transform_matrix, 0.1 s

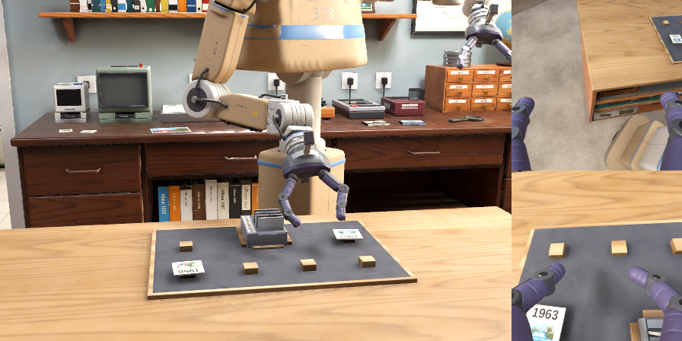R 348 -457 917, 59 -50 -63, -70 -71 -10, 65, tips 0 -41 146, 0 41 146. L 429 187 1152, 40 -61 -68, -78 -62 10, 126, tips 0 75 146, 0 -74 147. Base. Camera 879 -1303 1256, -60 76 -25, 78 62 0
right matrix: 0.400 -0.700 0.591 0.348 -0.501 -0.708 -0.498 -0.457 0.767 -0.097 -0.634 0.917; gripper: 0.065; thumb: 0.000 -0.041 0.146; index: 0.000 0.041 0.146
left matrix: 0.481 -0.779 0.403 0.429 -0.488 -0.620 -0.614 0.187 0.728 0.099 -0.678 1.152; gripper: 0.126; thumb: 0.000 0.075 0.146; index: 0.000 -0.074 0.147
base: 0.000 0.000 0.000

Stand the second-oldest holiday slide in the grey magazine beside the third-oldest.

right matrix: 0.530 -0.712 0.461 0.369 -0.624 -0.695 -0.357 -0.443 0.575 -0.098 -0.813 0.904; gripper: 0.066
left matrix: 0.480 -0.779 0.404 0.429 -0.489 -0.619 -0.614 0.187 0.728 0.098 -0.678 1.152
